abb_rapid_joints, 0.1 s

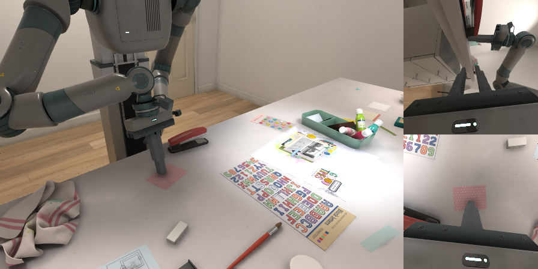R joints 38 40 -60 124 40 -97 -118, 511 -189 15, 27 2 -96, 8 -100 0, 0. L joints -37 3 -31 111 -68 19 -40, 290 -112 1, 70 -71 0, 0 -1 100, 29. Torso joints 689. Camera 1046 -497 465, -66 57 -48, 65 76 2
T_ROB_R: MoveAbsJ [38.4,40.0,-59.5,124.1,40.4,-96.8,-117.9], vmax, fine, tool0;
T_ROB_R: g_MoveTo 0.0;
T_ROB_L: MoveAbsJ [-37.0,2.6,-30.7,111.0,-68.0,19.3,-40.4], vmax, fine, tool0;
T_ROB_L: g_MoveTo 29.0;
Set_torso [689.4];

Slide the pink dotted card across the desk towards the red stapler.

T_ROB_R: MoveAbsJ [40.3,38.9,-59.2,121.4,42.2,-97.2,-119.2], vmax, fine, tool0;
T_ROB_L: MoveAbsJ [-36.2,2.7,-31.3,110.9,-68.4,18.6,-39.7], vmax, fine, tool0;
